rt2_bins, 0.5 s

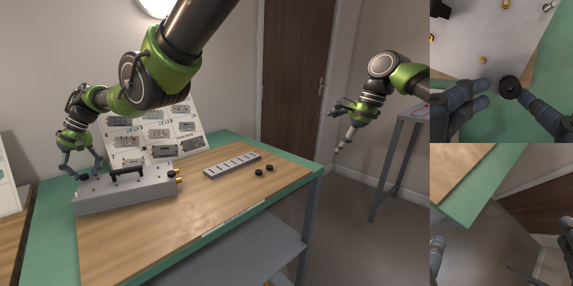R 393 -220 146, 67 -7 -74, 62 -48 62, 126, tips 0 -75 146, 12 74 147, -12 74 147. L 626 586 88, 0 0 -100, -23 97 0, 31, tips 0 27 146, 12 -21 147, -12 -21 147. Base. Camera -69 411 404, 86 -34 -38, -39 -92 -6

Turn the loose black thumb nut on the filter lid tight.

0 128 128 128 128 128 128 0 128 128 128 128 128 128 128 128 128 95 140 128 128 129 128 202 128 128 128 128 128 128 128 128 128 128 128 127
